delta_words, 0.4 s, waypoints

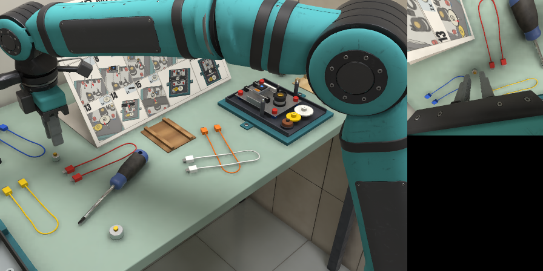R -303 548 722, 0 100 0, 60 0 -80, 21. Base. Camera 1460, 0 61 80, 100 0 0

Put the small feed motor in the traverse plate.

R left 5 down 43 tipaway 0
